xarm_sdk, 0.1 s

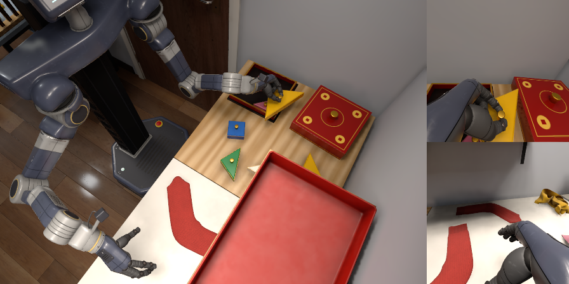R 500 -422 930, 28 50 -82, 87 -50 0, 96, tips 15 -12 123, 21 106 124, 4 106 125, -13 107 122, -28 104 102. L 600 295 900, 70 8 -70, 12 -99 1, 4, tips 15 -32 124, 16 -58 125, 6 -44 65, -10 -42 58, -22 -41 53. Base. Camera 744 -362 1806, -26 35 -90, 85 53 -4
right.set_servo_cartesian([500.1, -421.5, 930.0, -179.8, -34.9, 59.8])
right.set_gripper_position(850)
right.move_thumb(15.0, -12.0, 123.1)
right.move_index(21.1, 105.6, 124.2)
right.move_middle(4.0, 106.3, 125.3)
right.move_ring(-12.5, 106.7, 121.6)
right.move_little(-28.1, 104.4, 102.2)
left.set_servo_cartesian([600.4, 295.0, 900.1, 179.5, -45.2, 7.4])
left.set_gripper_position(34)
left.move_thumb(14.9, -32.4, 124.3)
left.move_index(15.8, -58.1, 125.1)
left.move_middle(6.4, -44.4, 64.8)
left.move_ring(-9.7, -41.8, 57.8)
left.move_little(-21.7, -40.8, 52.7)
base.move(0.0, 0.0, 0.0)

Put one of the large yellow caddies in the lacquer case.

right.set_servo_cartesian([499.9, -421.5, 930.2, -179.9, -34.9, 59.9])
left.set_servo_cartesian([589.1, 320.5, 900.7, 179.6, -45.1, 16.9])
left.set_gripper_position(0)
left.move_thumb(15.7, -38.3, 123.0)
left.move_index(16.6, -52.0, 123.2)
left.move_middle(6.3, -44.3, 64.5)
left.move_ring(-9.9, -41.3, 58.0)
left.move_little(-21.4, -40.8, 52.6)
base.move(-0.2, 0.0, 0.0)
